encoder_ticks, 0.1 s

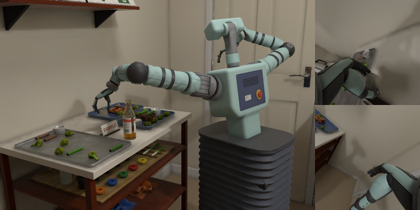R joints 98 124 -49 131 -99 94 -168, 354 -340 277, 0 0 -100, 100 0 0, 81, tips 13 -10 103, 18 89 104, 3 90 105. L joints 94 99 -86 107 100 -105 135, 483 499 102, -1 0 -100, -33 -94 1, 40, tips 13 -12 105, 20 -64 106, 5 -66 105. Torso joints 196. Base. Camera -819 1306 508, 72 -65 -25, -67 -74 -2
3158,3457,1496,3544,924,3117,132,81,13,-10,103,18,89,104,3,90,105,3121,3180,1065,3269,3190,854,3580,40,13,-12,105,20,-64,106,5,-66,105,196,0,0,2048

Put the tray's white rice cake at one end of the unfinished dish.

3158,3458,1495,3544,926,3115,131,81,13,-10,103,18,89,104,3,90,105,3161,3057,1042,3177,3196,841,3595,25,12,-17,104,19,-62,105,5,-62,104,196,0,0,2048
